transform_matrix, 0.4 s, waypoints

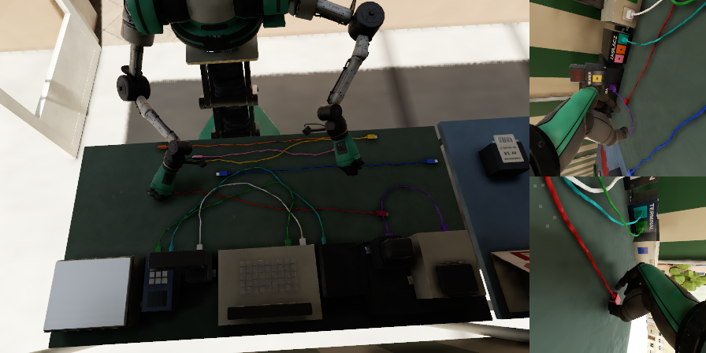R 543 -267 13, -6 -65 -76, 100 -9 0, 15, tips 14 26 124, 14 69 126, 6 43 74, -10 40 66, -21 39 60. L 536 446 117, 10 63 -77, -99 14 -1, 18, tips 15 -24 124, 15 -70 125, 7 -43 74, -10 -40 66, -21 -39 59. Base. Camera 947 126 1099, -37 1 -93, 7 100 -2
right matrix: 0.065 0.996 -0.056 0.543 0.756 -0.085 -0.649 -0.267 -0.651 0.000 -0.759 0.013; gripper: 0.015; thumb: 0.014 0.026 0.124; index: 0.014 0.069 0.126; middle: 0.006 0.043 0.074; ring: -0.010 0.040 0.066; little: -0.021 0.039 0.060
left matrix: -0.099 -0.990 0.096 0.536 -0.761 0.138 0.634 0.446 -0.641 -0.011 -0.768 0.117; gripper: 0.018; thumb: 0.015 -0.024 0.124; index: 0.015 -0.070 0.125; middle: 0.007 -0.043 0.074; ring: -0.010 -0.040 0.066; little: -0.021 -0.039 0.059
base: 0.000 0.000 0.000

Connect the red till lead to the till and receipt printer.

right matrix: 0.062 0.996 -0.060 0.542 0.757 -0.086 -0.648 -0.269 -0.650 -0.005 -0.760 0.010; gripper: 0.000; thumb: 0.015 0.032 0.124; index: 0.015 0.060 0.125
left matrix: -0.099 -0.990 0.096 0.537 -0.761 0.138 0.634 0.446 -0.641 -0.010 -0.767 0.117; thumb: 0.015 -0.023 0.124; index: 0.015 -0.070 0.126; middle: 0.007 -0.043 0.075; ring: -0.010 -0.041 0.065; little: -0.021 -0.039 0.060
